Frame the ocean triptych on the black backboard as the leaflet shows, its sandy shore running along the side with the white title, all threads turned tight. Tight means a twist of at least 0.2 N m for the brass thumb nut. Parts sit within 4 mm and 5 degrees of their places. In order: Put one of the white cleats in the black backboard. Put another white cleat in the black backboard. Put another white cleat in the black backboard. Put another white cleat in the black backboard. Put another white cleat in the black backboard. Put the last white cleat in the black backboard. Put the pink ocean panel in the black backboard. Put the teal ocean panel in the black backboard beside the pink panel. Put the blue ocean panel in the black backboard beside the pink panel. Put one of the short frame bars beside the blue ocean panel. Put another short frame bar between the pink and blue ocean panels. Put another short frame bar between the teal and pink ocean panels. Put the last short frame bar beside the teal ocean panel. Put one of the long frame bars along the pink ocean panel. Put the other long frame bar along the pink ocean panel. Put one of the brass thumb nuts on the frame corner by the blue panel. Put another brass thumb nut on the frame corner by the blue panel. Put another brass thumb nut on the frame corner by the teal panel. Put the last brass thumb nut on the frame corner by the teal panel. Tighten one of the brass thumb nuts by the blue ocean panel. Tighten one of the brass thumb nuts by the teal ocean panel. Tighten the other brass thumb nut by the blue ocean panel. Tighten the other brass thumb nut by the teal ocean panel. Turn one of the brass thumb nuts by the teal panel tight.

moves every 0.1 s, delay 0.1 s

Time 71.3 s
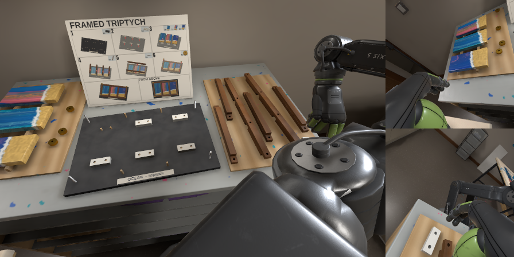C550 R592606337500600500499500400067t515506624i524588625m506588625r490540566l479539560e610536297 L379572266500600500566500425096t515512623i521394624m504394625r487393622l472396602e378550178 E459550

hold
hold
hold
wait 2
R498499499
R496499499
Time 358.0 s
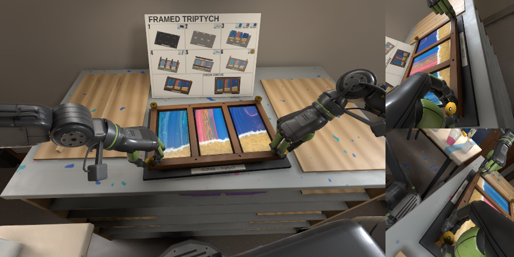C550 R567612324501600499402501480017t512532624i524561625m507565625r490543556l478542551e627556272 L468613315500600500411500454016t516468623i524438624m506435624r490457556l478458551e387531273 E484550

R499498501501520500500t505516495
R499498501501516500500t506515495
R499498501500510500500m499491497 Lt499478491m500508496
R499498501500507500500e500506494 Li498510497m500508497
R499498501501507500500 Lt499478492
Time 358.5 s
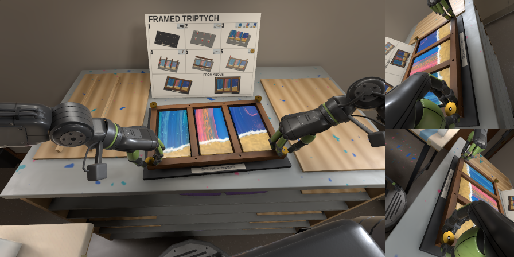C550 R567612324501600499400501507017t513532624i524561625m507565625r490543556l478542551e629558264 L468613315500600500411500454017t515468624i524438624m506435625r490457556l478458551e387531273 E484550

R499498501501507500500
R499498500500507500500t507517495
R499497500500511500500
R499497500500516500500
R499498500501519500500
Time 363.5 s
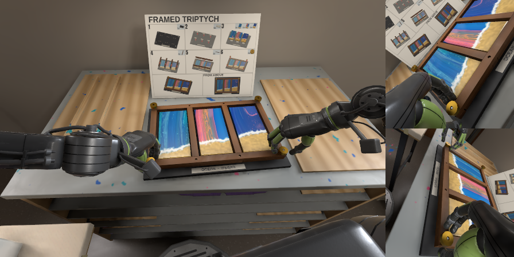C550 R567613325500600500403500523033t514523624i524571625m506570625r490541566l479540559e629559260 L469614316500600499476499403033t515477624i524429626m507429625r490460566l479460559e389542279 E484550

R499499499500474500500 L500499499500455500500i499501500
R499499499500473500500 L497499500500454501500e540508527
R498499499500473499500t501502500m500499500 L499500499500454500500e542504524
R499499499500474499500t501507499i499497500m500497499r500500499 L500500498500454500500t500493499i500503499m499503499r500500499l500500499e542496520
R499499499500478500500t501512497i499494499m500495498r500500497l500500498 L500499498500462501500t501486497i499506498m499507498r500500497l500500497e534494514
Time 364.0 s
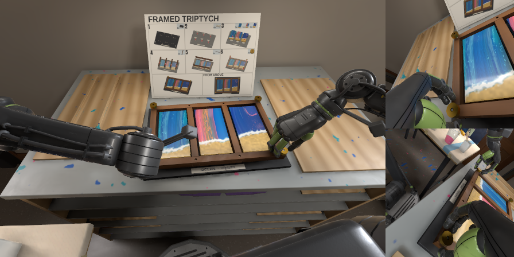C550 R566613325501600500404501473032t515523624i524571625m506570625r490541566l479540559e627556273 L468613316501600500558500418032t515477624i524430625m507429625r490460566l479460559e409545294 E484550

R499499499500488500500t501514497i499493499m500493498 L500499498500480501500t501482496i499508498m499509498
Rt499497501i500501500m500501501r500500501l500499501 L499499499500494500500t501487497m500506499r500500497l501499497
R498498498500500500500t499494502r500500502l500500502 Lt500505502i501497502m501497502r500500502l501501502
Rt499493502i501503501m500504502 Lt500507502i501495502m501496502r500500502
Rt500496501m500501501l500500501 Lt500507502m501495502
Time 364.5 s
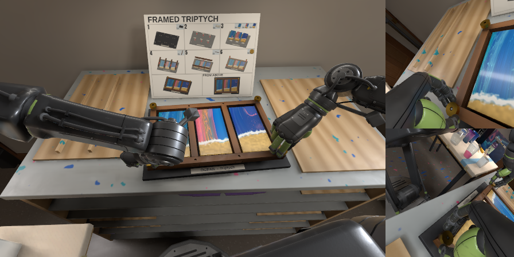C550 R566613325500600500411500454025t515527624i523567625m506567625r490540566l479539559e624554279 L468614315500600501582500443020t515470623i523435624m506435624r490460563l479460556e417544297 E484550

Rt500507500i500496500m500495500 Lt500501500i500505500m500504500r500500501l500500502
R500498499t500509499i500494500
Ri500494500m500494500 L500500499i500507500m500506500
Rt500502499i500495500m500496500 Lt500497500i500502500m500501500
Rt501509498i499498499m500497499r500500499l501500499 L499500499499503500500t501489497i499504498m500503498r500499499l500500499
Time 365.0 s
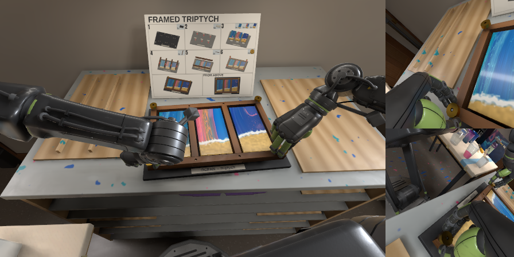C550 R566613325500600500411500454021t515528625i524564626m506564626r490540566l478539560e625554279 L468614316500600501582500443023t515474624i524437626m507436625r490460566l479461560e417544297 E484550

Rt502517495i499495498m500494497r500500497l501500497 L500500499499510500500t502478494i498509496m499508496r500500497l500500497
Rt502522493i499494497m500493496 L500500498500516500500t502472490i498513495m499512495l501500497
Rr500500497l501500497 L499499498501519500500t501479494i499510497m499509497r500500497
Ri499492498m499491497r500500497l501500497 L498499499500519500500t500481494m500508497r500500497l501499497e489493494
Rt502521493i498491498m499490496 L499499499500519500500t498479492i499511496m500508496
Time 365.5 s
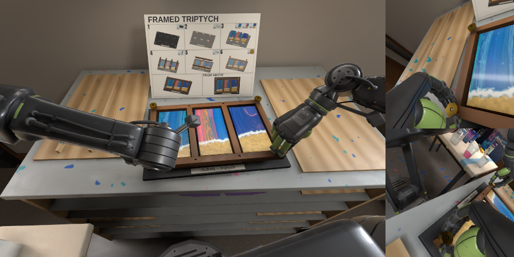C550 R566613325500600500411500454018t515530624i524563625m507563625r490540563l479539557e624554279 L468614315500600500569500427017t518470624i523438625m506438624r490460563l479461557e413543295 E484550

Rt502522493r500500497l500500498 L499500499500519500500t497478492i498512496m500508496r500500497
Rr500500497l500500498 L499500499500519500500t496478492r500499497l500500498
Rt501521493i499493497m500491496l500500498 L499499499500519500500t496479492i498511496l500500498e485492491
Rt501519494m500492497r500501497l500501498 L499499499500519500500t495479492m500507497r500499498l500500498
Rt501518494i499494498 L499499499500517500500r500499498l500499498
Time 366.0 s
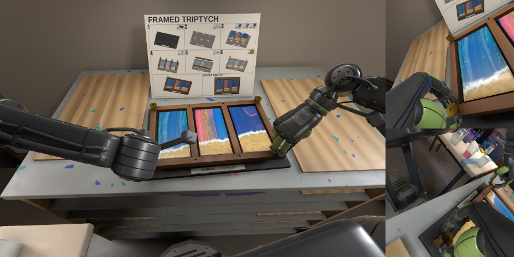C550 R566613325501600500411500454017t515530625i523562625m506563625r491540559l479539553e625554279 L468614316500600500539500408017t519470624i523438625m506439624r490459559l479460553e406539291 E484550

L499499499500513500500
Rr499501499l500501499 L499499499500508499500
L499499499500507499500t494479492i499512496r499499499l500499499
L499500499500507500500
Rr500502499l500501499 L500500499500507500500t493479492r499498499
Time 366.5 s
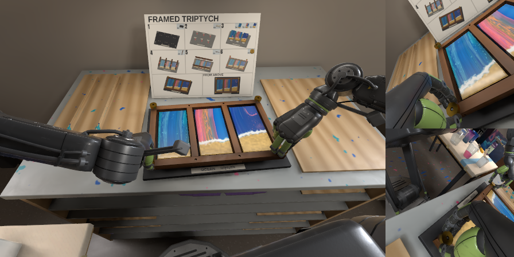C550 R566613325501600500411500454018t515530625i523562625m506563625r490541557l478541551e625554279 L468613316500600500519500402017t519470624i523437625m506439624r490458556l478459551e400538287 E484550

Rm500493497 L500499499500507500500
L500499499500507500500
L501500499500507500500
L501500499500507500500
L501500499500507499500t498480493m500504498e498497497
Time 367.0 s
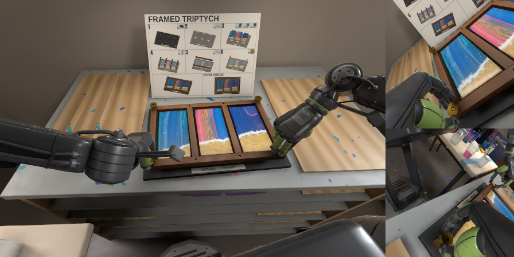C550 R566613325501600500411500454018t515530625i523562625m506563625r490543556l478542550e625554279 L468613316500600500507500400016t514469624i523437625m506440624r489457556l478458551e398538286 E484550

L500500499500507499500
L501499499500507500500
L501499498500507500500
L501500499500507500500
L501500499500507500500
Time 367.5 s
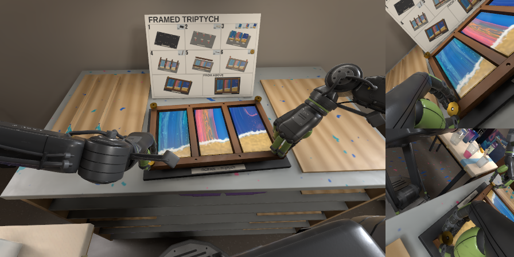C550 R566613325501600500411500454018t515530625i523562625m506563625r490543556l478542550e625554279 L468614316500600500495500400016t514469624i523437625m506440624r489457556l478458551e395537283 E484550

L501499498499507499500
L501500498499507499500
L501500498500509500500
L501500498500514500500
L501500498500516500500
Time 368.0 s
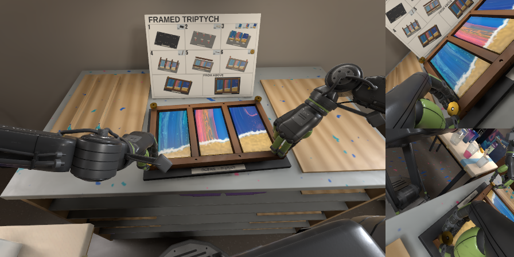C550 R567613325501600500411500454018t515530625i523562625m506563625r490543556l478542550e625554279 L468614316500600500483500401016t514469624i523437625m506440624r489457556l478458551e392537281 E484550

R499499499 L499499499500496500500
hold
Rt500518494
hold
hold
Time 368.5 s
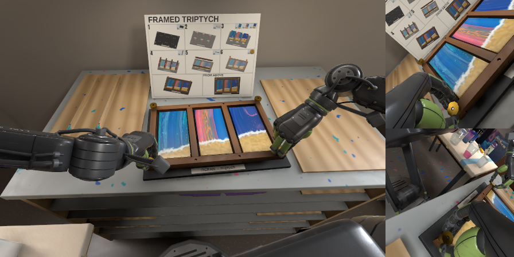C550 R566613325500600500411500454018t515530624i523563625m506563625r490543556l478542550e625554279 L468614316500600500481500402016t514469624i524436625m506440624r489457556l478458551e392538280 E484550

R499498498500508500500t500519494m500491496
R499498498500515500500
R499498498500517500500 Lt499481493i498514496m500503499
R499498499500518500500
R499498499501518500500t504518494m499490496
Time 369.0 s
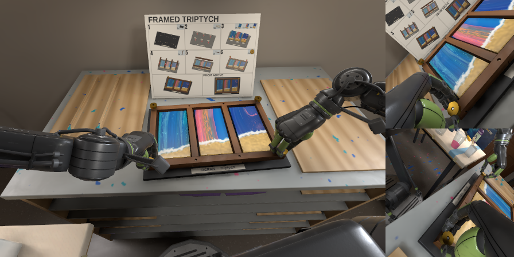C550 R566613325500600499404500473018t511531624i524562625m507564625r490543556l478542550e626555274 L468614316500600500481500402016t514469624i524437625m506440624r489457556l478458551e391538280 E484550

R499498499501517500500t506516496i499496499m499491497
R499498499500517500500t507518495i499495498m499490496 Lt499481494
R499498500500517500500t508517495 Lt499482494i498513496
R499498500500517500500t510517495 Li498512496m500503499
R500498499500517500500
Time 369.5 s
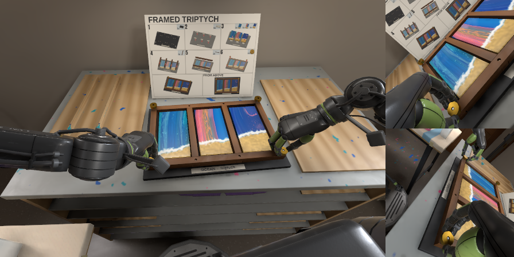C550 R567613325500600500400500506016t509531624i524562625m506562625r490543556l478542550e628557265 L468614316500600500481500402016t514469624i523436625m506440624r489457556l478458551e391538281 E484550

R500498498500513500500 Lt499483494m500502499
R499498497500508500500t511516496m499493497e501505490 Li499513496
R499498497500506500500
R499498497500506500500t512516496
R499498497500506500500
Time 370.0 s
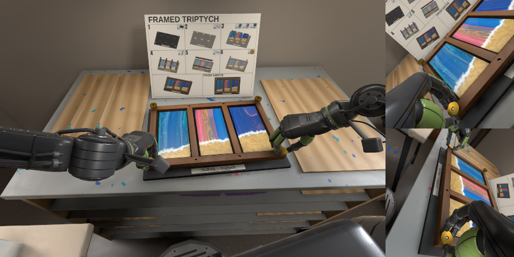C550 R567613325500600500403500525016t509532624i524562625m506562625r490543556l478542550e629559260 L468614316500600500481500402016t514470624i524437625m506440624r489457556l478458551e391538280 E484550

R499498497500506500500t513515495
R499498497500510499500t513515496
R499498497499515499500t513514496m500494498
R499498497499517500500i498492498m500496498
R499498497500516500500
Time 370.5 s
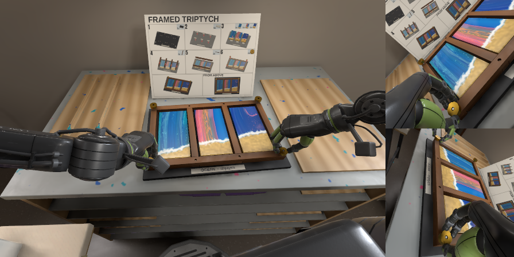C550 R567613325500600500410500543015t510532624i525563625m505560624r490543556l478542550e629559256 L468614316500600500481500402016t514470624i524437625m506440624r489457556l478458551e391538280 E484550

R498498497500511500500i498493498 Lt500482494
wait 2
Rt512513496m500497499
Rt509510498i498495499 Lt500486496i498510497m500501500
Rt503503500i499498500m500499500 Lt500495499i499503499
Rt500499500i500501500m500501500 Lt500501500i500499500m500499500
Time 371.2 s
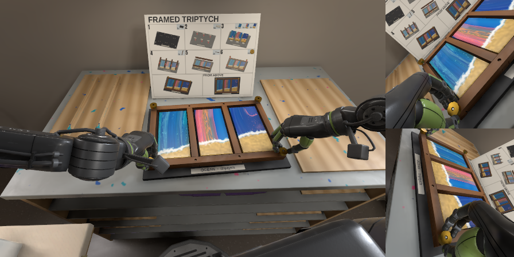C550 R567613325500600500416500554015t509532624i525564625m505560624r490543556l478542550e629559253 L468614316500600500481500402017t514470624i524437625m506440624r489457556l478458551e391538280 E484550

R499499497t501497500i500503500m500503500 Lt500503500i501497500m500497500
Rt502495500i500505500m500506500 Lt500505500i501495500m500494500
Rt505492500i500508500m500510501r500498504l500498503 Lt500506500i500493500m500491500r500502504l500501504
Rt506492500i500504500m501510501l500499503 Lt500504500i500495500m500493501r500501503l500501503
Rt504496500i499501500m501504501r500498507l501498506 Li500498500r500502507l501502506
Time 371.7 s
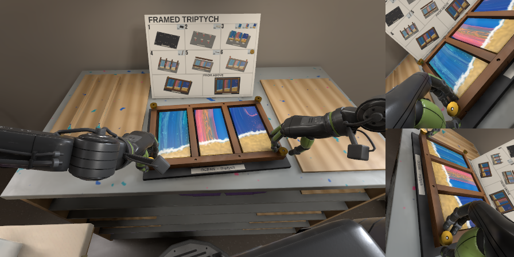C550 R567612325500600500416500554030t511525624i525570626m505568625r490542558l478541552e629559253 L468614316500600500481500402030t514476624i524430625m506432624r490458558l478459552e392538281 E484550

Rt502500500r500500504l501499503 Lr500501504l500500503
Rt501501500r500500502l500500502 Lt501500500r500500504l500499503
Rr500500502l500500502 Lr500500502l500500502
Lm501499500r500500502
Rr500500502 Lr500500502
Rr500500502l500500502 L500499499t500501501m501500500r500501502l501501502
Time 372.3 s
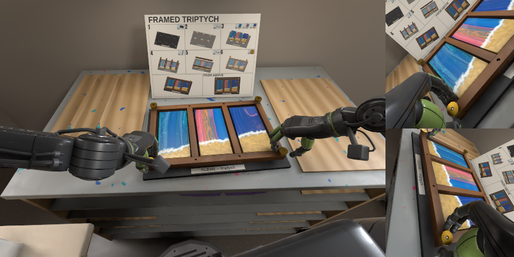C550 R567613325500600500416500554033t515523624i524570626m506571625r490541564l478539557e629559252 L468614316500600500481500402033t515477624i524429625m506430625r490459564l478460558e392538281 E484550

R499499499500499500500 Lt500496499i499503499m500503499l501501501
R499500498500495500500r500499501 L501499498t500498500i500502500m500502500
R499500499500480500500r500499501l501500501e500503512 L501499498500500499500t500494499i499503499m499503499r500500499
R500499499500464499500 Lt500500501i500500501m500500501r501500500
R499499500500456500500 Lt500496500i500502500m500502500
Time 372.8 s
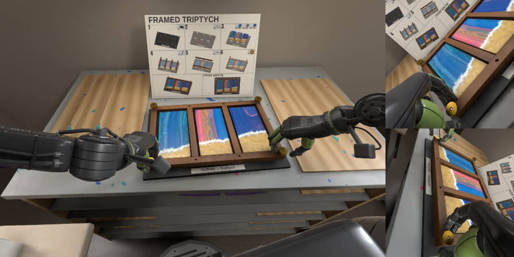C550 R567613325500600500406500535033t515523624i524570626m506570625r490540566l479539559e629560255 L469614316500600500481500402026t515473624i523432625m506432625r490460565l479461559e392538281 E484550

R499499500500454500500i500499500 Lt500502501i500498501m500499501r500500501
R499499500501455500500t501504499i500497499m500498499r500500499l500500499 Li501500500
R498499500500457500500t500502500i500498500m500498500r500501500l500499500 Li500499500m500499500
R499499500500473500500t501505499i500497499m500498499r500500499l500500499 Lt500501500
Rt501509498i500495499m500496499r500500497l500500498
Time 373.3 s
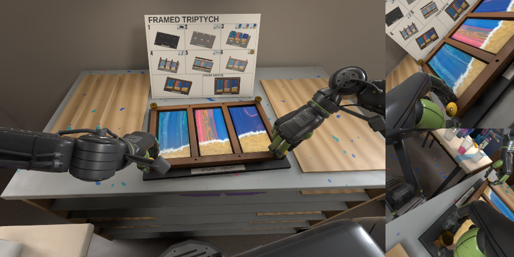C550 R566613325500600500410500457028t515525624i524568625m506569625r490540566l479539559e626555276 L469614315500600500481500402028t515475625i524432625m506432625r490460566l479461559e392538281 E484550

R500499498t500501500i500499500m500499500r499500500l500501500
Rt500503500i500499500m500498500r500500499l500500499
Rt500501500r500501498l500500498
Rt500497501i500503501m500501501r500500501l500500501
Ri500497501m500497501 Lt500495500i500505500m500505500
hold
